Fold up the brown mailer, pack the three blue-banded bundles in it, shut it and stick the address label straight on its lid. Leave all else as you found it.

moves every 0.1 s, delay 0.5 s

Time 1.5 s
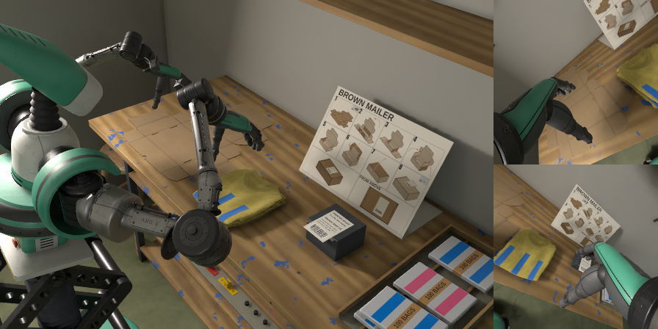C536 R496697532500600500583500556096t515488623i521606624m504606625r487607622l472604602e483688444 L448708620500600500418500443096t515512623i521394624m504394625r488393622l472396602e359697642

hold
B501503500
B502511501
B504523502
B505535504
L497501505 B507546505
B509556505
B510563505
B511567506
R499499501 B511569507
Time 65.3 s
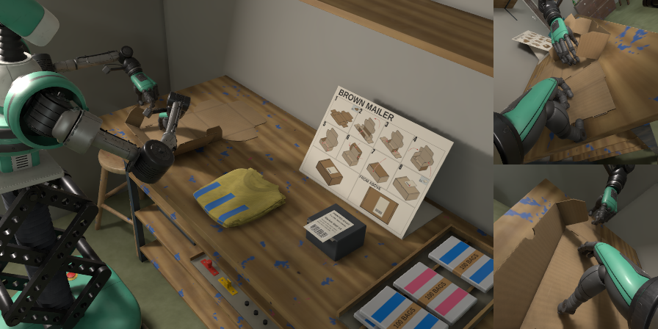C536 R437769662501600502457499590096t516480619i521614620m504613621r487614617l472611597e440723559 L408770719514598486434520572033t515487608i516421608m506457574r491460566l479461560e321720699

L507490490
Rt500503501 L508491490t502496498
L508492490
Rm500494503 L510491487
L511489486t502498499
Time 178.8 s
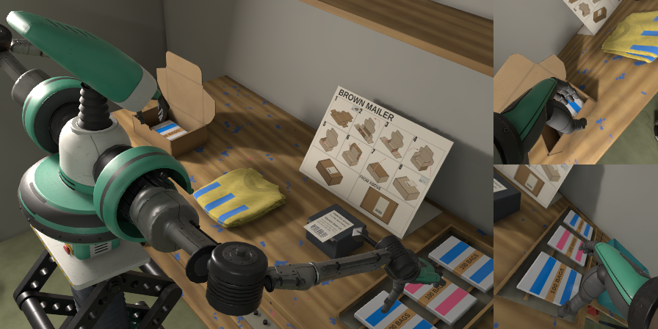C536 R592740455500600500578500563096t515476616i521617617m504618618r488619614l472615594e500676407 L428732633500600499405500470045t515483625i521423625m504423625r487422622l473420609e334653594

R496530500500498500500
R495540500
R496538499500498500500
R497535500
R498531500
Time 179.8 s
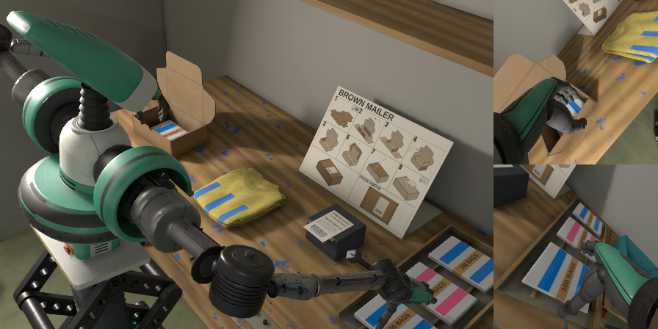C536 R591757455500600500576500565096t515476616i521617617m504618618r488619614l472615594e502679408 L428731632500600499405500470045t515483625i521423625m504423625r487422622l473420609e334653594

R499500500t500503501i500502498m500488502r500488502l500492505
Rt500513504i500492503m500500499r500501500l500499501
Rt499529507i500485505m500499500r500498501
R499501499499500501500t499542507i500478506m500495501r500495501
Rt500545506i500477506m500492501r500493502
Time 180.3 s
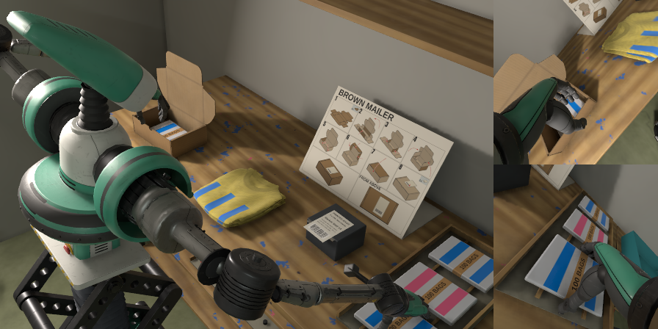C536 R591766455500600500576500565096t515481620i521612621m504611623r488611619l473606601e504683410 L428731632500600499405500470045t515483625i521423625m504423625r487422622l473420609e334653594

Rm500492501
R500503500i500477506
hold
hold
hold
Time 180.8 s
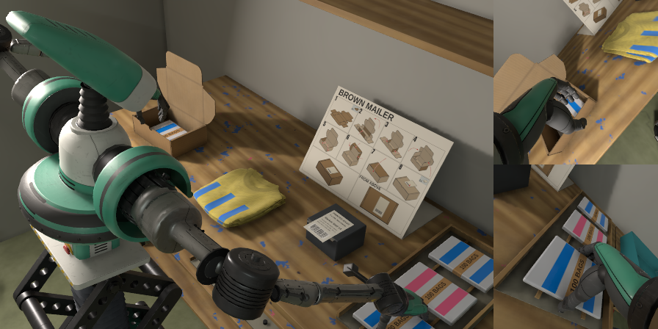C536 R591765455501600501576499565096t515482621i521611622m504607624r487606621l473600605e504682410 L428731632500600499405500470045t515483625i521423625m504423625r487422622l473420609e334653594

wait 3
R500501500
R500497500
R500484500
R498468501
R493452502
R485447506t499543505i499482504m501491501r501494501
R478453516
R472466529
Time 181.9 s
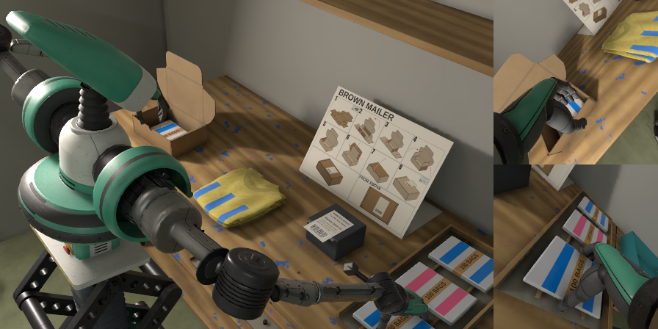C536 R591765455500600500576500565096t515482621i521611622m504607624r487607621l473600604e504682410 L428731632500600499405500470045t515483625i521423625m504423625r487422622l473420609e334653594

R466482543
R461492553
R458497558
R458498559501499500500
R458498558
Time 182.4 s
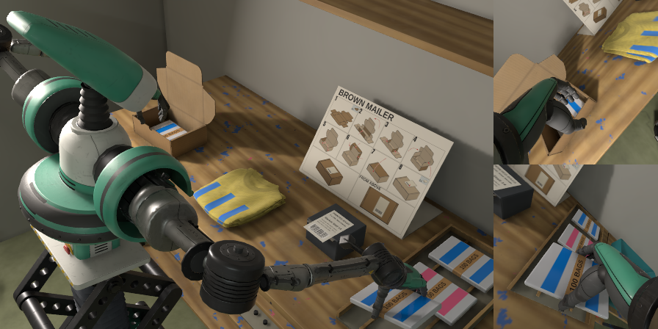C536 R585745458500600500576500565096t515483621i521607623m504608624r487608621l473601604e497673405 L428731632500600499405500470045t515483625i521423625m504423625r487422622l473420609e334653594

R458498558t500542505i499484504r501494502l499501500
R458498558501500501500
R459498558
R459498558
R458498558500499500500r501492502l500501500e530546538
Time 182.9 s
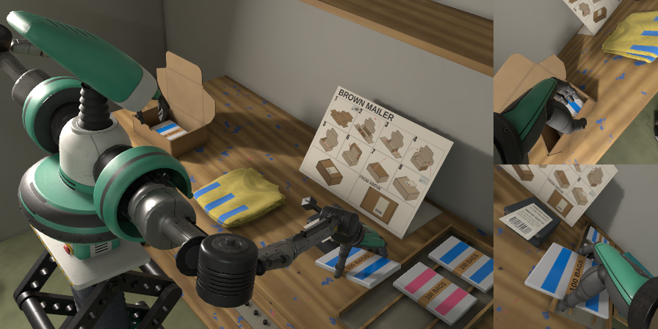C536 R567740483500600499576500565096t514483621i521607623m504608624r487608621l473601604e496670405 L428731632500600499405500470045t515483625i521423625m504423625r487422622l473420609e334653594

R458498558e529547547
R458498558e526546556
R457498558e522544563
R457498558e517537569
R455499557e511531571
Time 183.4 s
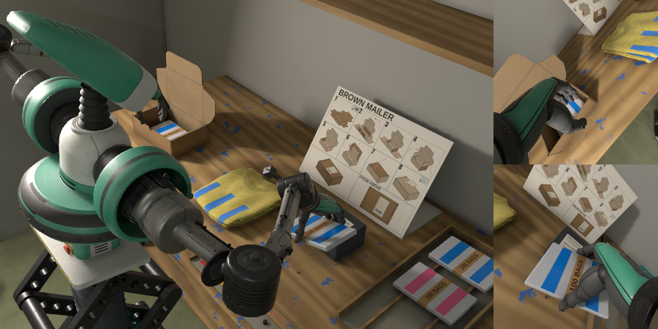C536 R546740512500600500576500565096t514483621i521607623m504608624r487608621l472601604e507685414 L428731632500600499405500470045t515483625i521423625m504423625r487422622l473420609e334653594

R454499555e504525572
R452500554i498485504m502490501e498519572
R453500554e492514571
R452500554e487509570
R452500554e481505568
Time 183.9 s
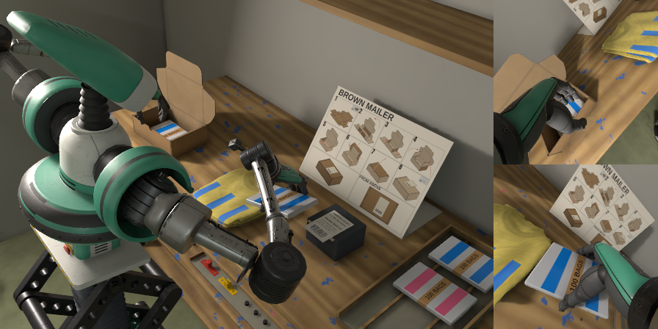C536 R526740541500600500575500566096t515483621i521607623m504608624r487608621l472601604e520707442 L428732632500600499405500470045t515483625i521423625m504423625r487422622l473420609e334653594

R452499554e476501565
R453499554e472498562
R453500553e467495558
R456500550e466493551
R471498533
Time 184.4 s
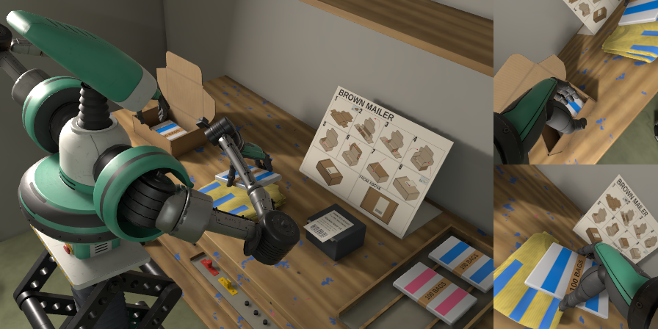C536 R503740568500600500575500566096t515483621i521607623m504608624r487608621l472601604e518716478 L428731633500600499405500470045t515483625i521423625m504423625r487422622l473420609e334653594

R488499513
hold
R501499498501499501500
hold
Rt501542505i498486504m501490501r501491502
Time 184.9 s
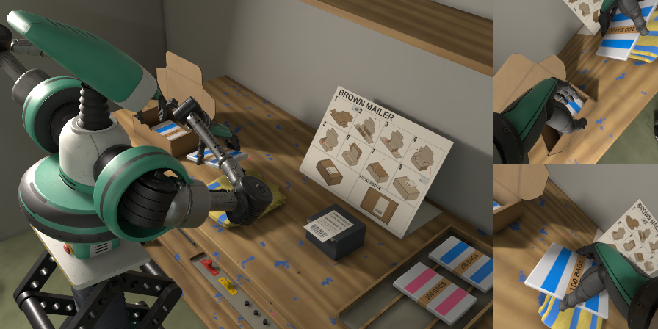C536 R480740595500600499575500566096t515483621i521607623m504608624r487608621l472601604e503715508 L428731633500600499405500470045t515483625i521423625m504423625r487422622l473420609e334653594

B500502500
B500507500
B500515500
B500524500
B500532500
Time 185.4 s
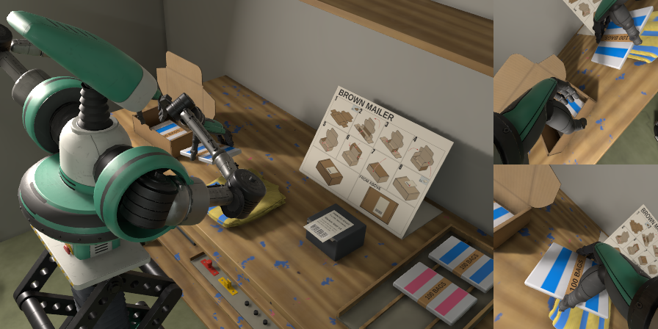C536 R477740599500600500575500566096t515483621i521607623m504608624r487608621l472601604e501714511 L429731632500600499405500470045t515483625i521423625m504423625r487422622l473420609e334653594

B500539500
B501545500
B501550500
B501553500
B500556500
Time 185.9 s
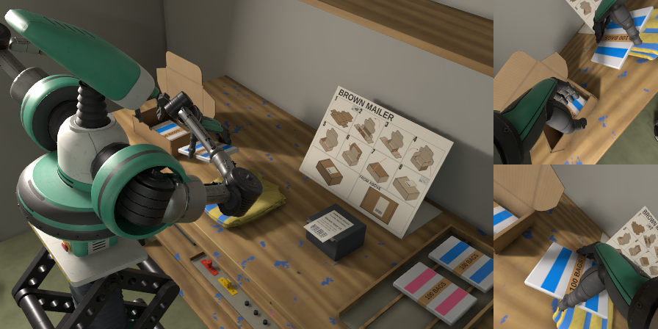C536 R475740602499600500575500567096t515484621i521608623m504608624r487608621l472601604e498714515 L426731636500600499405500470045t515483625i521423625m504423625r487422622l473420609e331653598

Ri498487504 B500558500
B500559500
B500557500
Rt499541505i498486504m502489502r502490503 B500555500
B500551500
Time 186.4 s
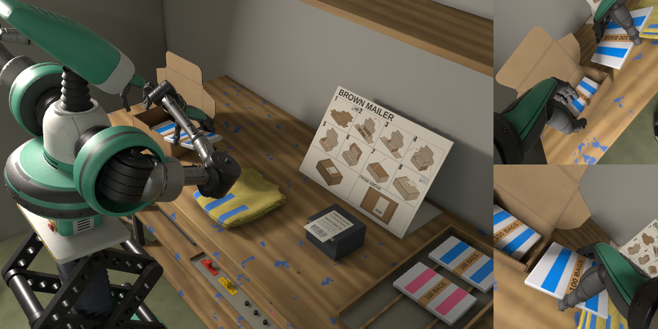C536 R461741621500600500575500567096t515484621i521608623m504608624r487608621l472601604e484714533 L412731655500600499405500470045t515483625i521423625m504423625r487422622l473420609e317653616

B501546500
B501540500
B500534500
Rt498540505r501488503 B500527500
B500518500
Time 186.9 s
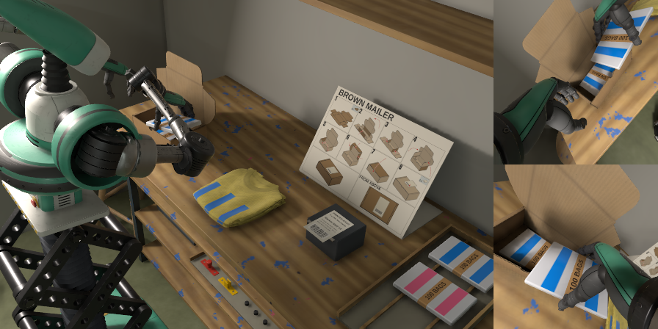C536 R443741644500600500575500567096t516484622i521609623m504609624r487608621l472601604e467714556 L394732678500600499405500470045t515483625i521423625m504423625r487422622l473420609e300653639

B500509500
hold
hold
hold
hold
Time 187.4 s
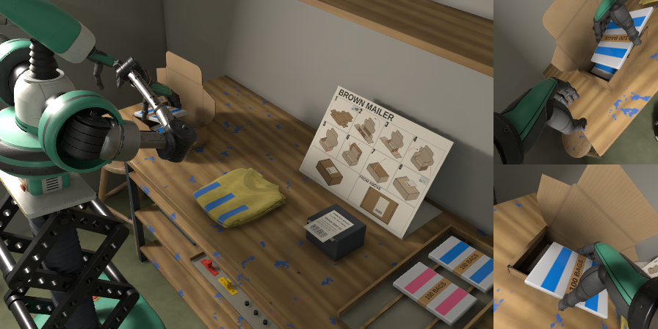C536 R431741659500600500575500567096t516484622i521608623m504608625r487608622l472601604e455714571 L382732693500600498405500470045t515483625i521423625m504423625r487422622l473420609e288653654

Rt497541505i498488504r502489502
hold
hold
hold
R505500503508499492500
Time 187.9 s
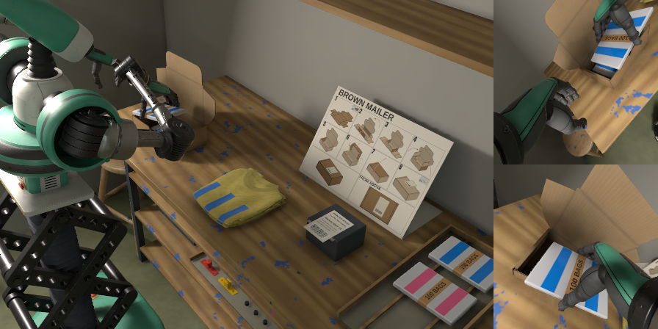C536 R430740660500600500575500566096t515484622i520608623m504608625r487608622l472601604e453714573 L381731694500600499405500470045t515483625i521423625m504423625r487422622l473420609e287653656

R510502507515499484500
R514507510517499481500
R515512512514499484500
R511521509509499490500
R505529504503499497500e499508494
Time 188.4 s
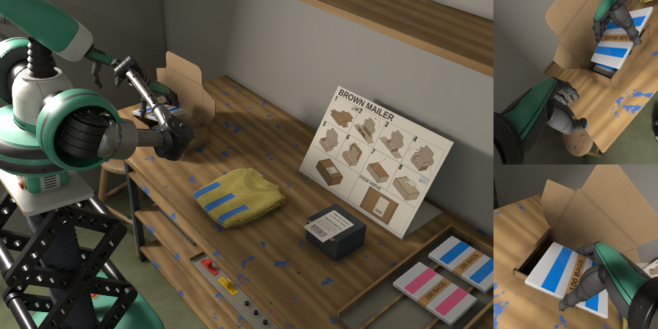C536 R430741661500600500575500567096t515484622i521609623m504608625r487608621l472601604e453714573 L381731694500600499405500470045t515483625i521423625m504423625r487422622l473420609e287653656

R501534501497500504500e497509496
R500534500493500508500e495508498
R499530500492500509500e494508500
R500524500493500507500t498530505i499491503m501491501r501490502e495505500
R500516499495500505500t499510503i500497502m500497501r500497501l500501500
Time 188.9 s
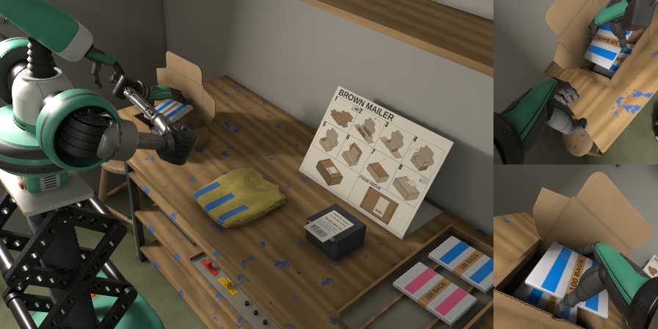C536 R437745666524594522569467564096t515484622i520609623m504608625r487608621l472601604e456716569 L381731694500600499405500470045t515483625i521423625m504423625r487422622l473420609e287653656

R500507500497500503500t500499500i501500500m500501500r500501500
Rt500498499i501501500m500501499r500502499
R499500500t500499499i500501499m500502498r500502499l500502499
Rt500498498i500502498m500503498r500503498l500502499
Rt500496497i500504497r500503498l500502499
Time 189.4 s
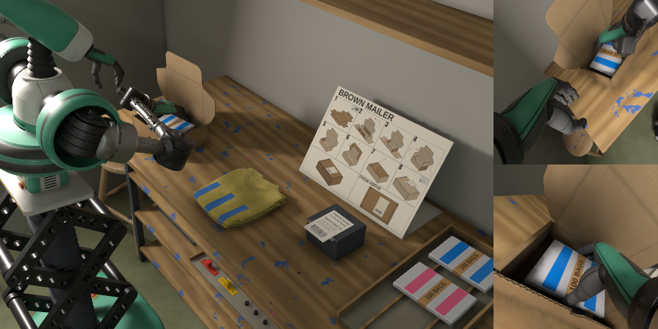C536 R437761666514598513572481567096t515484622i520609623m504609625r487608621l472601604e454720568 L381731694500600499405500470045t515483625i521423625m504423625r487422622l473420609e287653656

Rt502495497i500505497m500503499
Rt501497498i501501499m500500499r500500499l500506496
Rt501506501i501493501m500496500
Rt501517504i500488502m500493500
Rt501517504m500494501
